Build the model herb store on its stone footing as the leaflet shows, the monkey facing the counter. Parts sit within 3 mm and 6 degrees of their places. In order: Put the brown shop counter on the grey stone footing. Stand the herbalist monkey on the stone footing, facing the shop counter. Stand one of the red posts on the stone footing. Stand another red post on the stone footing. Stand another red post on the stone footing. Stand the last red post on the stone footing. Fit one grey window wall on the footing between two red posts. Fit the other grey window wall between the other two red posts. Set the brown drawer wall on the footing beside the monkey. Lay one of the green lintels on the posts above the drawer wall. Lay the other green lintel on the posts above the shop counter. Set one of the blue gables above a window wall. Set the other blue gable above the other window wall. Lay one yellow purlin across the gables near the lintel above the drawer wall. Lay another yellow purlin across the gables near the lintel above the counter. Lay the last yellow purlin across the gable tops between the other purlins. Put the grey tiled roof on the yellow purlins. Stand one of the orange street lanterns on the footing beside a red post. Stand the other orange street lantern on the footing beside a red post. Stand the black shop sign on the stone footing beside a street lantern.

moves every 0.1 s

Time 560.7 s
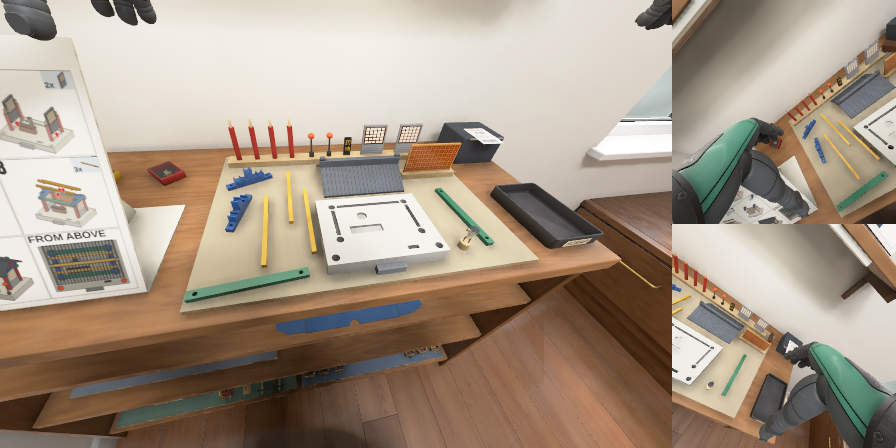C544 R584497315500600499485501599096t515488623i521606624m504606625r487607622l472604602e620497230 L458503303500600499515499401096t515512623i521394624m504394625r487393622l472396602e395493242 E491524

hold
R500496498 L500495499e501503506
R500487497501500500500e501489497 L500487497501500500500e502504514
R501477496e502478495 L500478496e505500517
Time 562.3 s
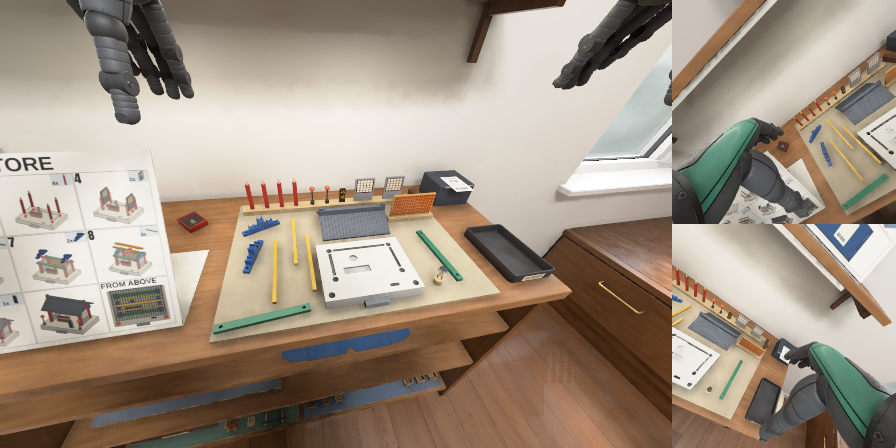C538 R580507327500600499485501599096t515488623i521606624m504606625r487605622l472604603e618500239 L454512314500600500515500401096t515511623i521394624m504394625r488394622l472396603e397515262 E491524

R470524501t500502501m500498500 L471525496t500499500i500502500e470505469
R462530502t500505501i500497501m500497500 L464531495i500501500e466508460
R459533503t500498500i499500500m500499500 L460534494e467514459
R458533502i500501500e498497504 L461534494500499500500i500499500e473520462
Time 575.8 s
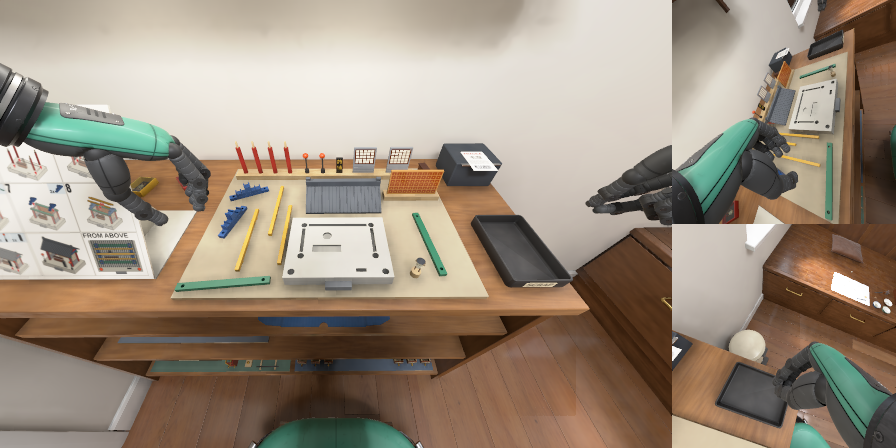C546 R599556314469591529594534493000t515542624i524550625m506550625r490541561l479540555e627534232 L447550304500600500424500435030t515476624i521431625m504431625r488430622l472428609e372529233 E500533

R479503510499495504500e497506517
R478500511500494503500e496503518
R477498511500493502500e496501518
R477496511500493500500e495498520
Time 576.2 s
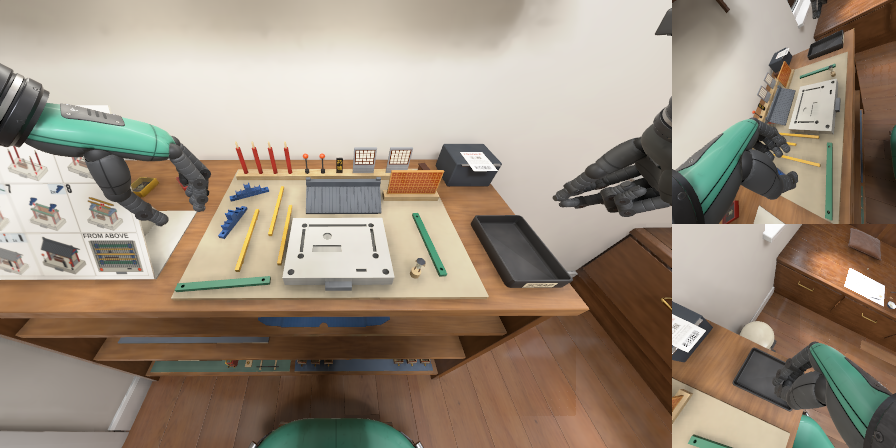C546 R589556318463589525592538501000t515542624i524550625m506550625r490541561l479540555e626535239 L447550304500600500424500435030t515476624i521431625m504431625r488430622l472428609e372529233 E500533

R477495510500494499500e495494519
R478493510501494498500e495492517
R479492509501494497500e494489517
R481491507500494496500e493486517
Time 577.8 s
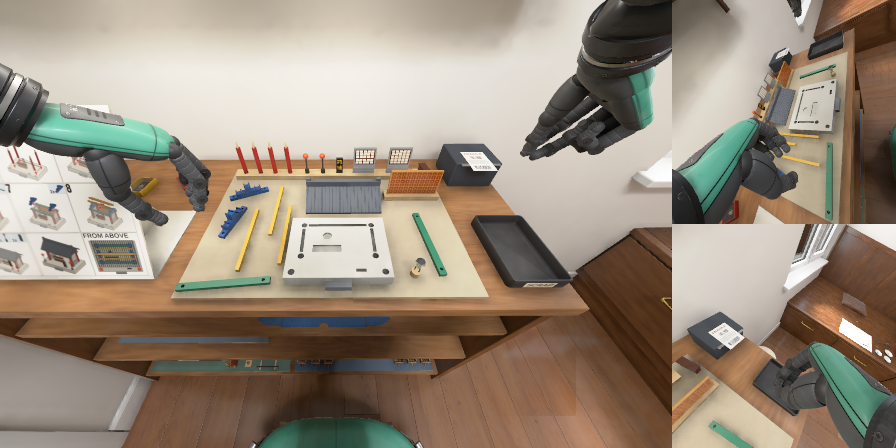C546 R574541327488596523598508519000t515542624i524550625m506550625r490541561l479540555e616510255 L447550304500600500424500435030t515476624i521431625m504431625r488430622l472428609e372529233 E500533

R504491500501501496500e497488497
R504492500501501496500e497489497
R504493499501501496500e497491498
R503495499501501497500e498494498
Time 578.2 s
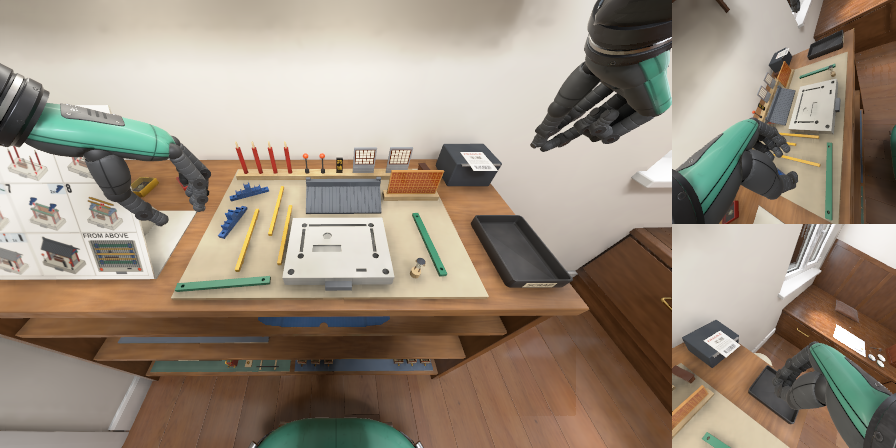C546 R576537327494597525598502517000t515542624i524550625m506550625r490541560l479540555e615505254 L447550304500600500424500435030t515476624i521431625m504431625r488430622l472428609e372529233 E500533

R502496500501501498500e498495499
R501498500
hold
hold
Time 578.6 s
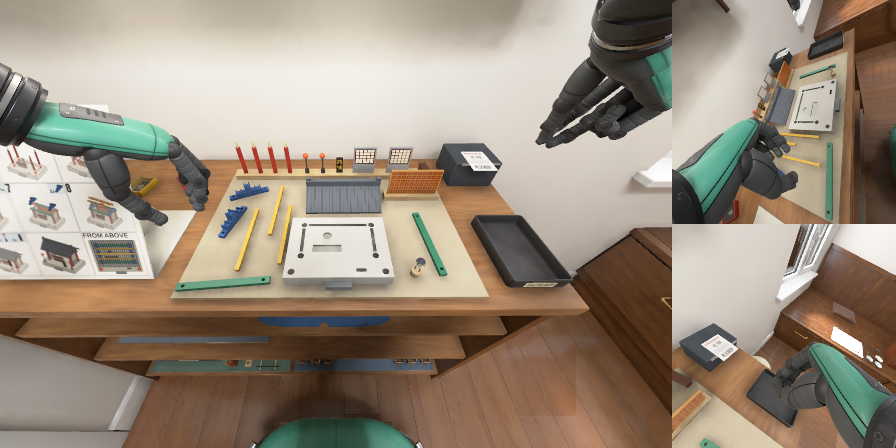C546 R576536327496597526599500516000t515542624i524550625m506550625r490541561l479540555e614504254 L447550304500600500424500435030t515476624i521431625m504431625r488430622l472428609e372529233 E500533

hold
R498502510
R495505522t500498499i500503500m500503500r500500501l500500501
R491514534t500491500i500510501m500511501r500500503l500499503
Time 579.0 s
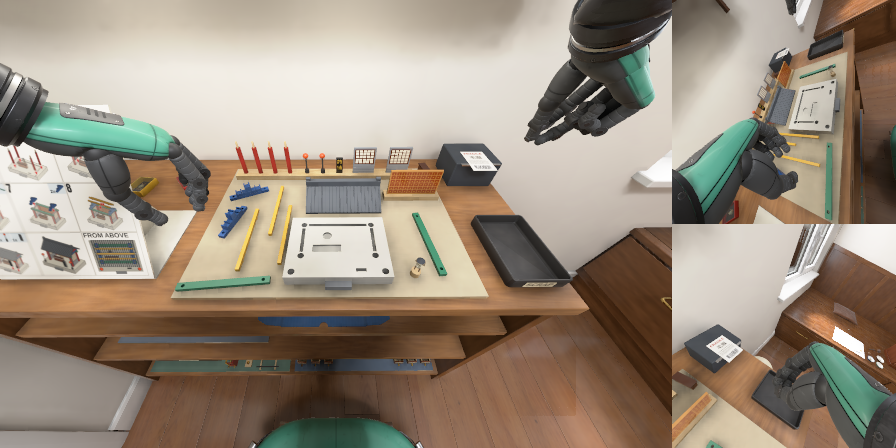C546 R575538334496597525599500516000t515541624i524552625m506552625r490541561l479540556e612503257 L447550304500600500424500435030t515476624i521431625m504431625r488430622l472428609e372529233 E500533

R489523542t500487500i501514501m500512500r500500504l500498503e480498527
R488530545t500488501i500512500m500512500l501499503e477500529
R489532545m500507500r500500502l500500502e475503530
R489533545
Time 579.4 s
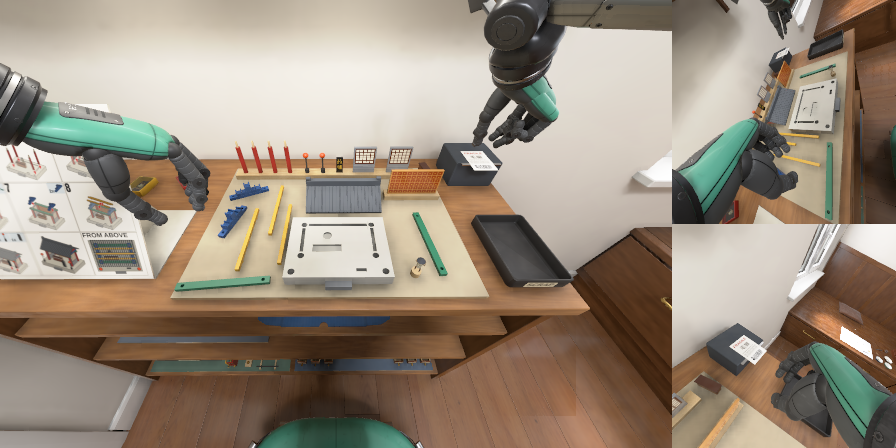C546 R570550352496597525599500516023t515528625i524565625m506566625r490541565l479539559e603503269 L447550304500600500424500435030t515476624i521431625m504431625r488430622l472428609e372529233 E500533

R489533544r500499501
R489534544
R489535543501500499500
R490536542e465519527
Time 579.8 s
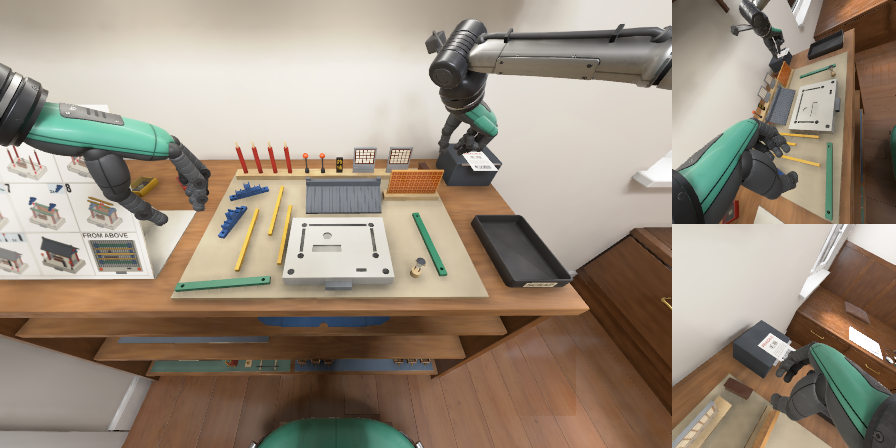C546 R565565371497597525599499516024t515527625i524566625m506566625r490540566l478539560e590510281 L447550304500600500424500435030t515476624i521431625m504431625r488430622l472428609e372529233 E500533

R490536541e463521524
R491534535e466523520
R493532527e471523515
R497526515
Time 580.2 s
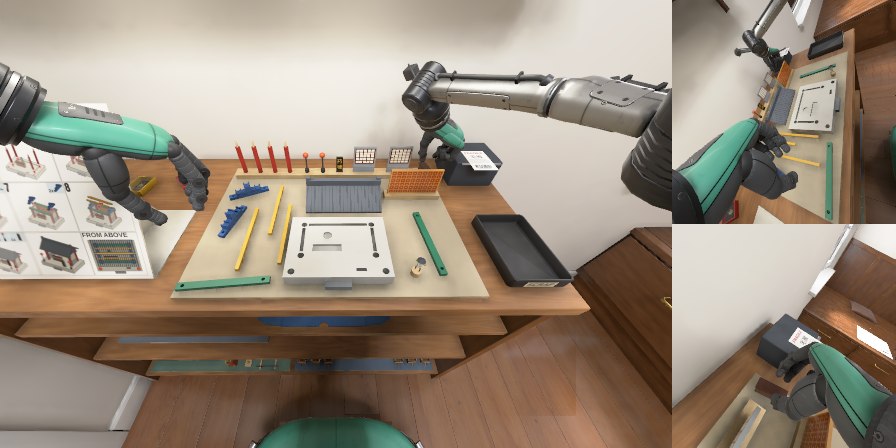C546 R562579384497597525599499516024t515527625i524566625m506566625r490540566l478539560e575519290 L447550304500600500424500435030t515476624i521431625m504431625r488430622l472428609e372529233 E500533

R499518506
R500509501
hold
hold
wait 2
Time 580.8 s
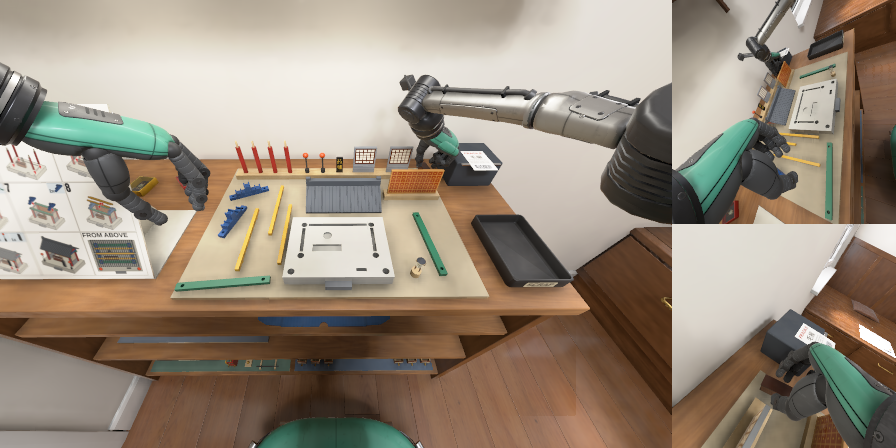C546 R562583385497597526599499516024t515527625i524566625m506566625r490540566l478539560e573522291 L447550304500600500424500435030t515476624i521431625m504431625r488430622l472428609e372529233 E500533

hold
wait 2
R501507500
R502513500500501500500
R502515500
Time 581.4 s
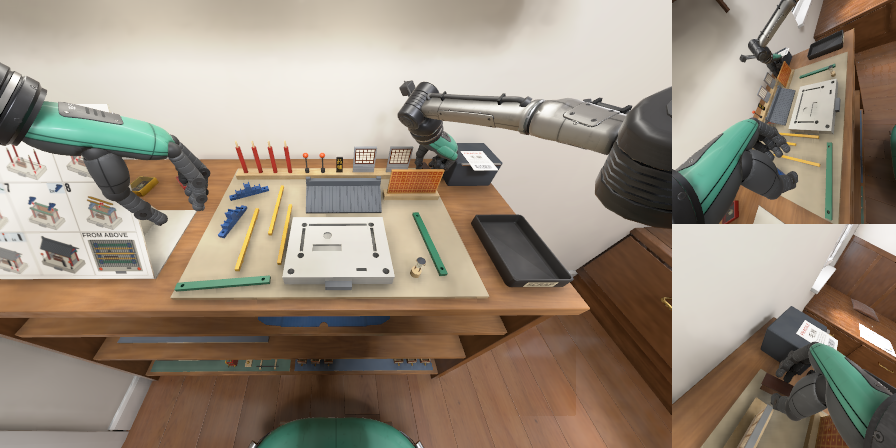C546 R563586385497597526599499516024t515527625i524566625m506566625r490540566l478539560e573523291 L447550304500600500424500435030t515476624i521431625m504431625r488430622l472428609e372529233 E500533

R500512500
R499507500
R500502500
hold
Rt500504500i500497500m500497500
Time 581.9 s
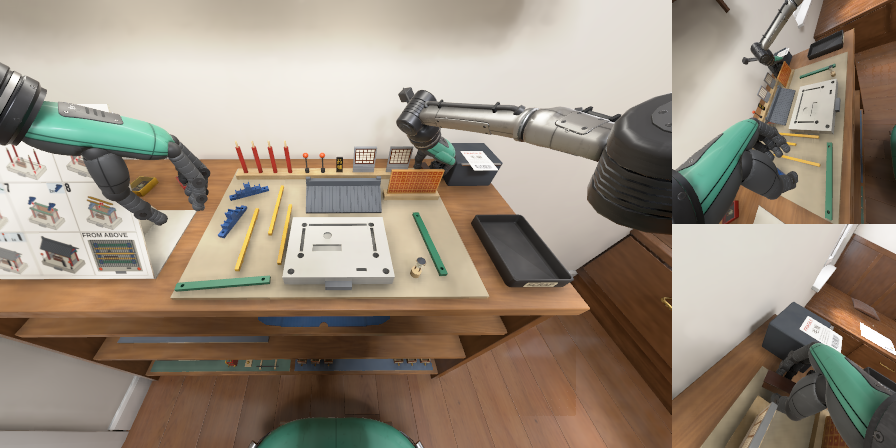C546 R563589385497597526599499516024t515527625i524566625m506566625r490540566l478539560e573525292 L447550304500600500424500435030t515476624i521431625m504431625r488430622l472428609e372529233 E500533

Rt500506500i500495500m500495500
Rt500506500i500495500m500495500
Rt500506500i500494500m500495500
Rt500501500i500494500m500495500
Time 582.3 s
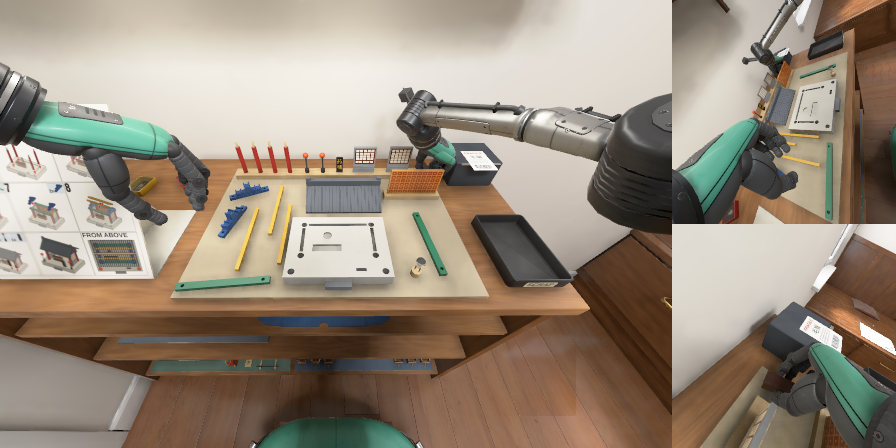C546 R563589385497597526599499516014t515532625i524561626m506561626r490540566l478539560e573525292 L447550304500600500424500435030t515476624i521431625m504431625r488430622l472428609e372529233 E500533

Rt500504498i499498499m500499499
Rt501511496i499497498m500497498r500501498l501500498
Rt502517494i498496497m500496497r500500497
Ri499494497m499494497l501501497
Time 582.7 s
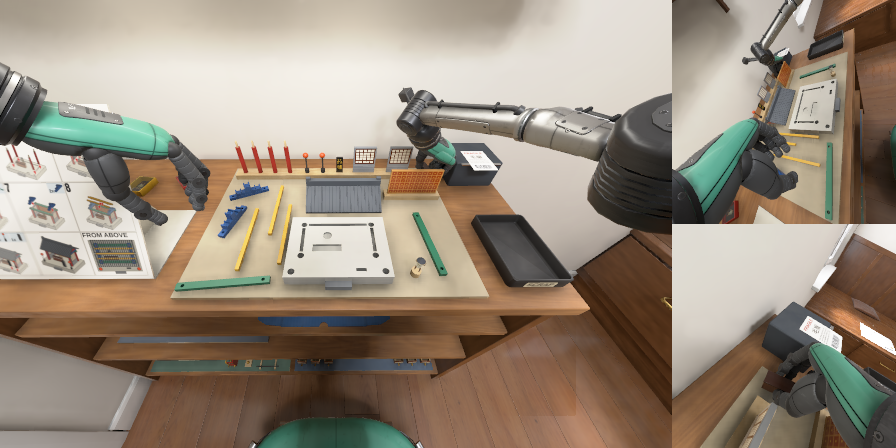C546 R563589385497597526599499516012t515534624i524561625m507561625r490540564l479539558e573525292 L447550304500600500424500435030t515476624i521431625m504431625r488430622l472428609e372529233 E500533

Rt501514496i499493498r500500497
Rt501513496r500500497l501500498
Rl500500498
Rr500500497l500500498
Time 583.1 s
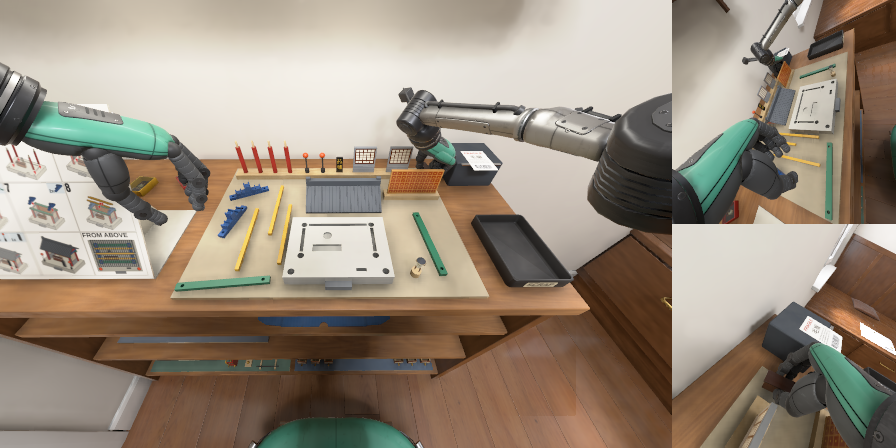C546 R563589385497597526599499516011t515534624i524561625m506561625r491540561l479540555e573525292 L447550304500600500424500435030t515476624i521431625m504431625r488430622l472428609e372529233 E500533

R500498499
R500492499r499501497l500501498
R500484499500498501500
R499480498500492501500
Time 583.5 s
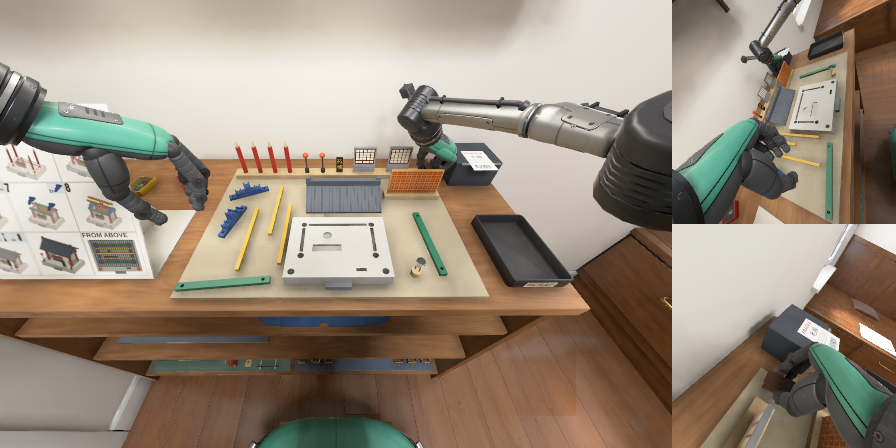C546 R562586385496597526599499517011t515534624i524561625m506561625r490541558l479541553e574524291 L447550304500600500424500435030t515476624i521431625m504431625r488430622l472428609e372529233 E500533

R499480496500487501500r500501499l500501498
R498481495501483501500e524483489
R498483494501482501500
R497486493500481501500r500501499
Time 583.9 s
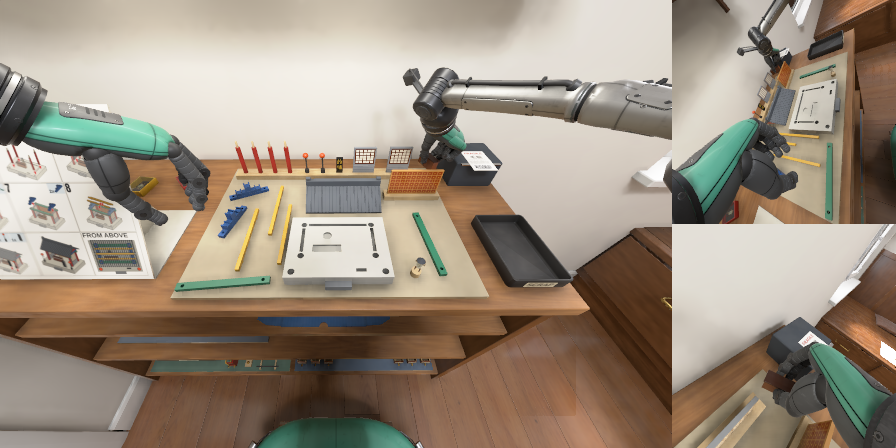C546 R561578383489596525592500538011t515534624i524561625m506561625r490542557l478542551e584517287 L447550304500600500424500435030t515476624i521431625m504431625r488430622l472428609e372529233 E500533

R497488493500481501500
R497488493500481501500
R496489492500481502500
R495489491500481502500e519494486
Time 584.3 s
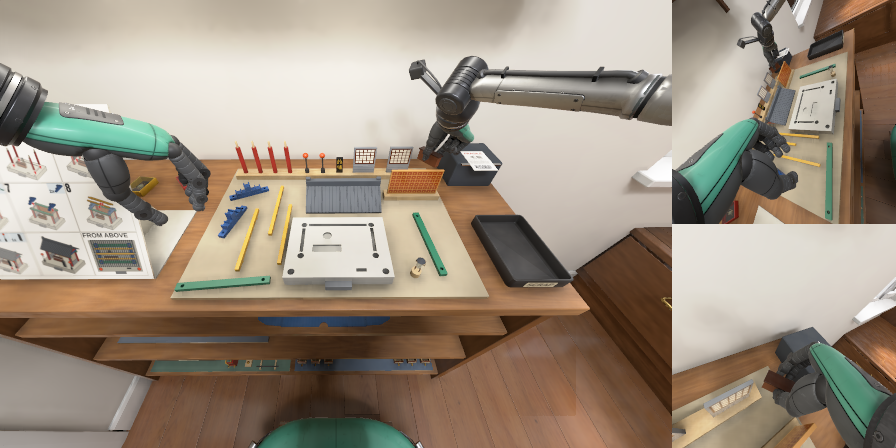C546 R559573380481596520578502562011t515534624i524561625m506561625r490542556l478542551e593516281 L447550304500600500424500435030t515476624i521431625m504431625r488430622l472428609e372529233 E500533

R495490491500481501500
R495490491500481501500
R494491491500481502500
R494491491500481501500
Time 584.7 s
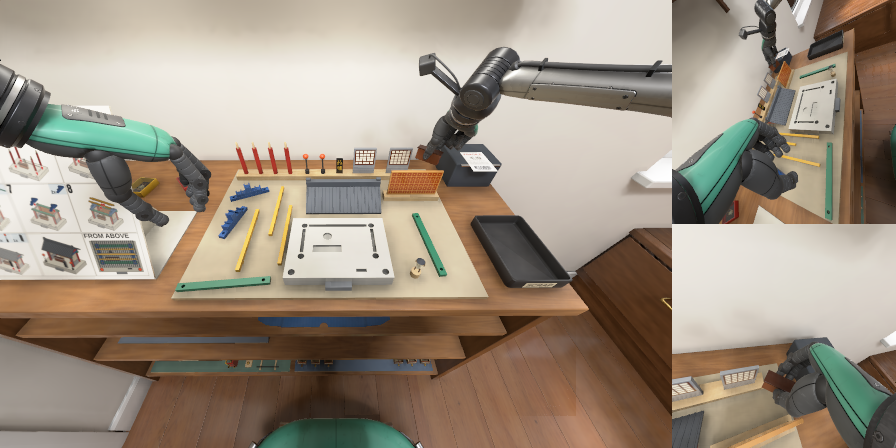C546 R557570376475596514558503582011t515534624i524561625m506561625r490542556l478542551e600515276 L447551304500600500424500435030t515476624i521431625m504431625r488430622l472428609e372529233 E500533

R494491490500481501500
R493491489500481501500
R492491488499481501500
R491491487499481501500
